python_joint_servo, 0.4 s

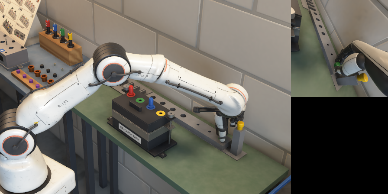R joints 44 48 70 30 63 -117, 672 -398 53, 9 -5 -99, 88 47 6, 17, tips 21 47 178, 34 85 179, 9 85 179, -14 57 94, -30 55 84. Torso joints 505. Base. Camera -578 -896 1059, 69 47 -54, 57 -82 2
arm.servo_j([0.770, 0.830, 1.228, 0.530, 1.097, -2.041])
arm.gripper.move(0.017)
arm.move_thumb(0.021, 0.047, 0.178)
arm.move_index(0.034, 0.085, 0.179)
arm.move_middle(0.009, 0.085, 0.179)
arm.move_ring(-0.014, 0.057, 0.094)
arm.move_little(-0.030, 0.055, 0.084)
torso.move(0.505)
base.move(0.000, 0.000, 0.000)

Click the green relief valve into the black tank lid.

arm.servo_j([0.770, 0.831, 1.229, 0.531, 1.096, -2.043])
arm.gripper.move(0.001)
arm.move_thumb(0.026, 0.085, 0.161)
arm.move_index(0.030, 0.066, 0.171)
arm.move_middle(0.008, 0.069, 0.170)
arm.move_ring(-0.014, 0.057, 0.089)
arm.move_little(-0.029, 0.056, 0.080)
